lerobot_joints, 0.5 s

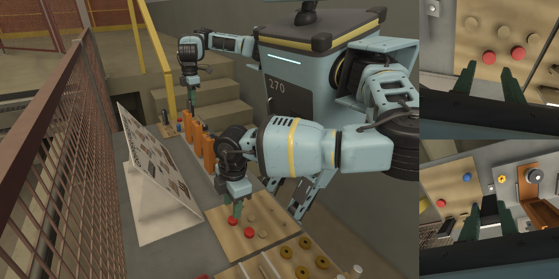R joints 117 60 -99 123 95 -87 63, 390 -268 171, 1 0 -100, 0 100 0, 29. L joints 102 50 -100 101 85 -79 51, 474 270 64, -1 1 -100, 1 100 1, 42. Torso joints 483. Base. Camera 683 643 546, -32 -79 -52, -92 40 -4
{"right_j1.pos": 116.9, "right_j2.pos": 60.3, "right_j3.pos": -99.0, "right_j4.pos": 123.3, "right_j5.pos": 94.8, "right_j6.pos": -87.4, "right_j7.pos": 62.6, "right_grip.pos": 26, "left_j1.pos": 102.3, "left_j2.pos": 50.0, "left_j3.pos": -99.9, "left_j4.pos": 101.5, "left_j5.pos": 85.5, "left_j6.pos": -78.7, "left_j7.pos": 51.4, "left_grip.pos": 38, "t1.pos": 482.9, "forward.pos": 0.0, "left.pos": 0.0, "turn_left.pos": 0.0}

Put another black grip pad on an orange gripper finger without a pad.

{"right_j1.pos": 121.2, "right_j2.pos": 43.3, "right_j3.pos": -94.8, "right_j4.pos": 122.2, "right_j5.pos": 102.8, "right_j6.pos": -88.8, "right_j7.pos": 78.3, "right_grip.pos": 0, "left_j1.pos": 102.0, "left_j2.pos": 49.8, "left_j3.pos": -100.1, "left_j4.pos": 101.2, "left_j5.pos": 85.5, "left_j6.pos": -78.5, "left_j7.pos": 51.3, "left_grip.pos": 38, "t1.pos": 483.9, "forward.pos": 0.0, "left.pos": 0.1, "turn_left.pos": 0.0}
